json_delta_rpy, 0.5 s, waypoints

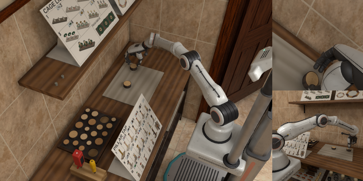R 800 -394 65, 4 1 -100, 100 7 4, 50, tips 22 31 176, 33 102 178, 9 103 178, -14 57 93, -30 56 85. Base. Camera 87 1050 1523, 29 -61 -74, -90 -44 1

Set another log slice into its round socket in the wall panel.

{"arm": {"position": {"x": 0.2, "y": -0.3, "z": -10.1}, "rotation": {"roll": 0.0, "pitch": 0.0, "yaw": 0.2}, "grip": 0.46, "thumb": {"thumb_x": 0.1, "thumb_y": -6.7, "thumb_z": -0.1}, "index": {"index_x": 0.0, "index_y": 5.5, "index_z": 0.0}, "middle": {"middle_x": 0.3, "middle_y": 5.8, "middle_z": 0.0}, "ring": {"ring_x": -0.1, "ring_y": 0.0, "ring_z": -0.1}, "little": {"little_x": 0.4, "little_y": 0.0, "little_z": 0.2}}, "base": {"forward": 0.2, "left": 0.0, "turn_left": 0.0}}
